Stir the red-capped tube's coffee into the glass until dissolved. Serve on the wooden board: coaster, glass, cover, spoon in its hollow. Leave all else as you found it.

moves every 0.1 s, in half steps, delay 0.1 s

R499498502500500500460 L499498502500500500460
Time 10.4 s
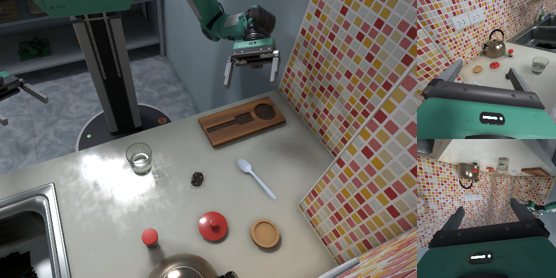C555 R392646365587520454540528587110e291654465 L532626379482521404412540525110e516666505

R502500492493500509460 L487498496499504502460
R508504477482500520465 L466498488501510502465
R516508457469500537500 L442498476503520505500
R523512438458498553500 L420498465502528507500
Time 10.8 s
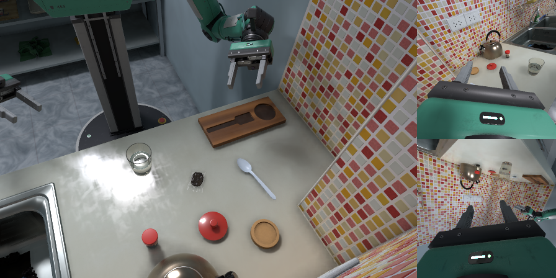C555 R394647360583526451534545583062e293657458 L525626376474522406413537532065e518666502

R529514425453494564500 L405500459504532509500
R529514419454490570500 L396498457504534509500e513502437
R524514420455486573500e526508360 L393498458506536508500e510504428
R517514424459480574500e517488357 L393496460506538508500e507502421
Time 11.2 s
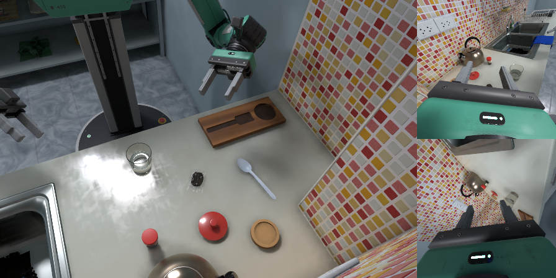C555 R400650343568547444497579562062e300662431 L504626366451522416422531554065e521666489

R505514429465476575500 L392496462506538508500e505500416
R492512433471472573500 L393498460506536508500e499498413
R473512439476464572500 L395498460507536506500e492496409
R457514445482460572500 L395498460507536504500e485494405
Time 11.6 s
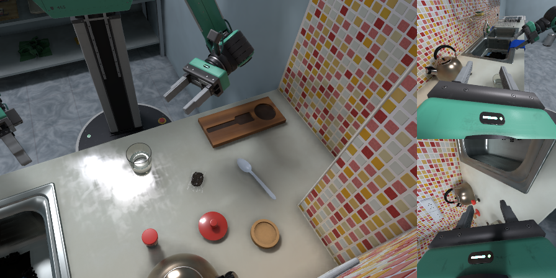C555 R399654327548567443441573536062e298652402 L481626357429523434438523575065e520666471

R443514451487456571500 L394496462509536505500e479492403
R429512455493452569500 L396496463509536505500e474488399
R416512458498446566500 L398498463509538505500e470484400
R409512462504442561500 L400498464509536505500e463480402
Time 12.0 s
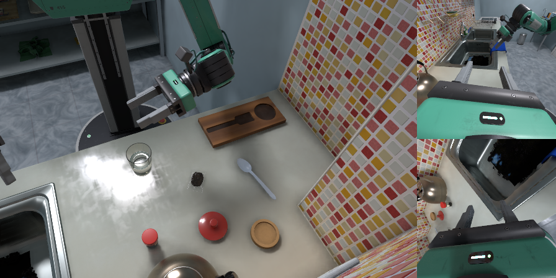C555 R384657317528583452406533504062e291634387 L459626348413524457460516590065e515664450

R411514463508442554500 L404498465510534503500e460476406
R420520465512444547500 L412498467508532500500e458472412
R445528472510460532500 L430498474506526500500
R478530481506480516500 L451498482506518502500
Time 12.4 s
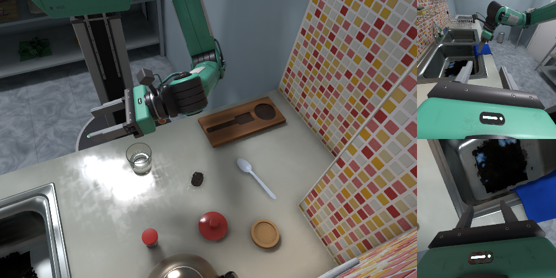C555 R367662309513593466405502468062e287622383 L440626340405525480482509598065e507658431

R498522491 L473498493504510501500
R504508499
L501496504
hold
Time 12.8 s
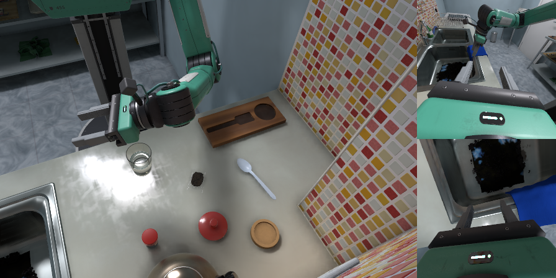C555 R367665307512594468406500466062e288623382 L437626339404525485487507599065e505657428

hold
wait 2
R503494505 L503496503
L503496505
hold
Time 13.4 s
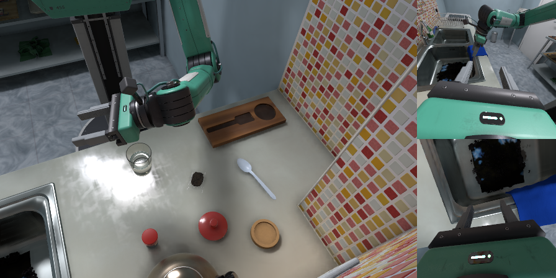C555 R367665308512594468406500466062e288623382 L437626339404525485486507599065e505657428

hold
hold
B500499504
B501498513
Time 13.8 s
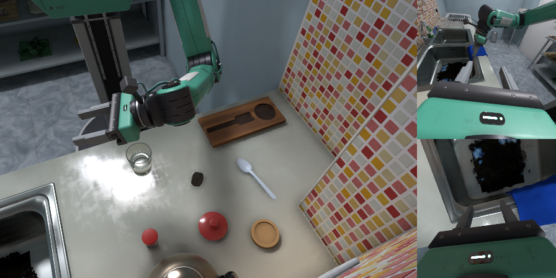C555 R368665307512594468406500466062e288623382 L437626339404525485486507599065e505657428

B503495525
B504493538
B505491550
B506489559
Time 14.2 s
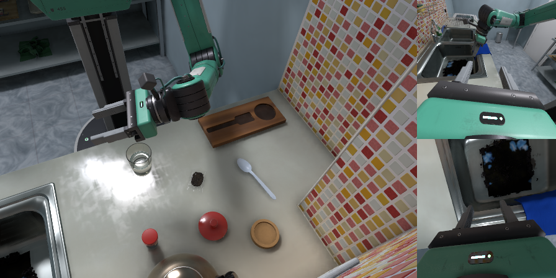C555 R384665301515594469410500456062e297623367 L450626341407525474475507597065e508657437

B508488566
B508487572
B508487575
B508486576
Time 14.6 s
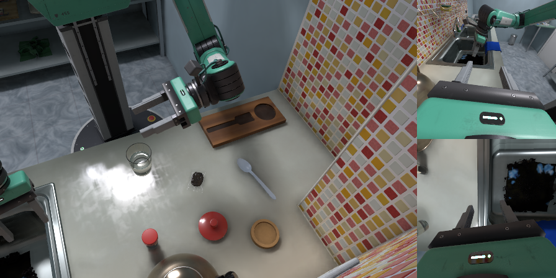C555 R418665295521594473422500438062e319623341 L474626348414525455456507589065e510657454

B509487575
B508487571
B507488564
B506490557
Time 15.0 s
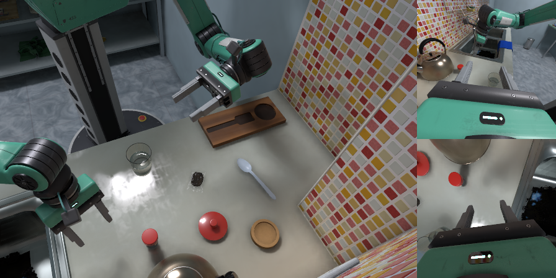C555 R453665297526594478437500423062e347623320 L496626360426525438438507578065e509657471

B505492546
B504494535
B502496523
B501498511
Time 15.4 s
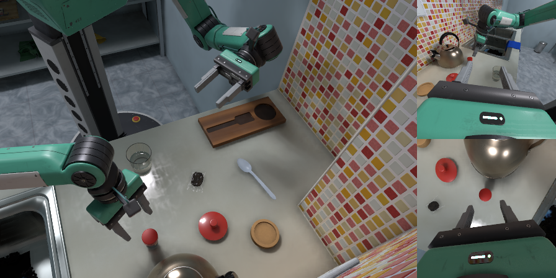C555 R471665300529594481446500416062e362623312 L507626368433525430429507570065e507657480

hold
hold
hold
hold
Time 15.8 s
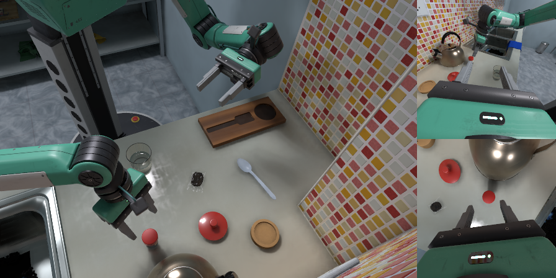C555 R471665300529594481446500416062e363623311 L507626368433525430429507570065e507657480

R499514496
R499532487
R506546485
R511552489
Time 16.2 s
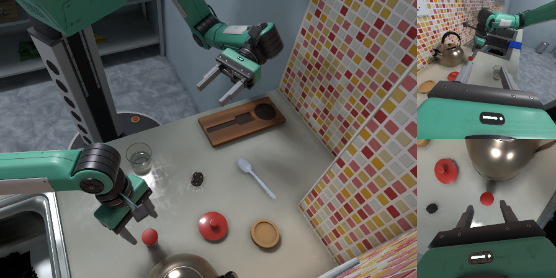C555 R472671298529594481446500416062e363625312 L507626368433525430429507570065e507657480

R512544493
R509530496
R504514499
hold
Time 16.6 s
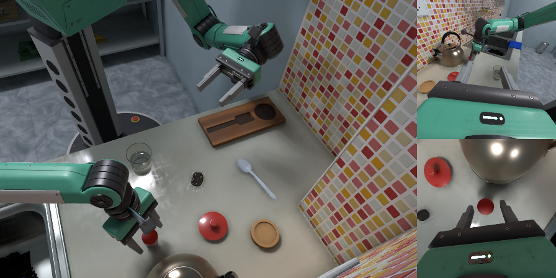C555 R474679296529594481446500416062e365628313 L507626368433525430429507570065e507657480

hold
R499496504500500500460
R499496502500500500460
R501496502500500500460
hold
R499498504
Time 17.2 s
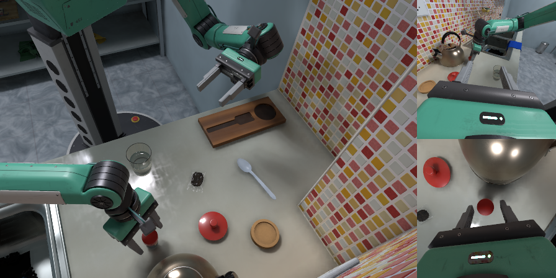C555 R474678296529594482446500416052e365628313 L507626368433525430429507570065e507657480

R499498504500500500460
hold
R499498502
hold
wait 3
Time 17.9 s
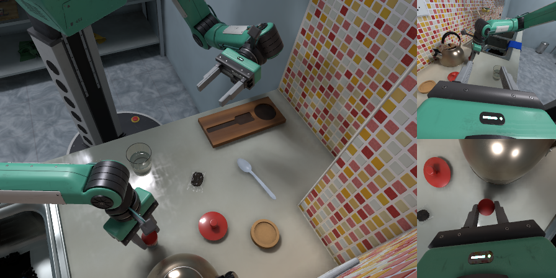C555 R474678296529594482446500416037e365628313 L507626368433525430429507570065e507657480

R499478502 L495506496500502500500
R499452504 L491514489502506501500
R501424504 L486522482501510502500
R502408509498498499500e511480489 L484528475501510502500
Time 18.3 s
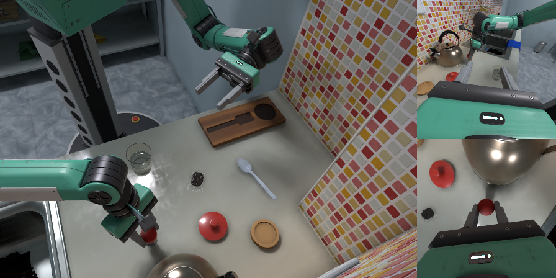C555 R474669297529594482446500416037e366625312 L506629365430525433432506573065e507656477

R506404531500494500500 L479536469504512501500
R511412557500490500500 L477542464504516501500
R516436583500484500500 L477544463503518503500
R520460601500480500500 L476544460503518503500
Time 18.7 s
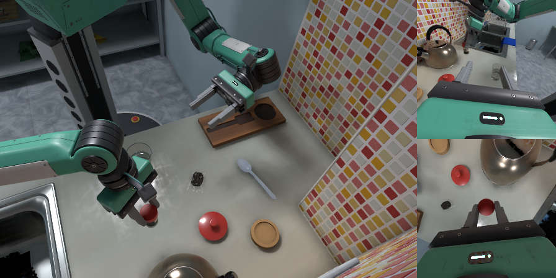C555 R477652307531594483453500412037e370621310 L501638357422525442441503581065e505654469

R522474608500480500500 L477544463504516501500
R523480612500480500500e554524509 L479540465504514501500
R521482605500480500500e557526512 L477532471502510501500
R519486595500482500500e554522513 L477522479502506501500
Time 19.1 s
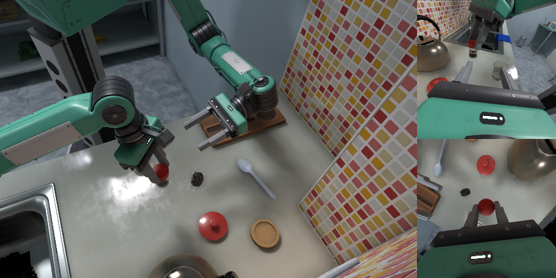C555 R482648330533594488466500406037e380626311 L496647349416525451450500586065e504650459

R516486571500486500500 L479512486
R509490550500490500500 L484506491501502498500
R503496526 L490502497
hold
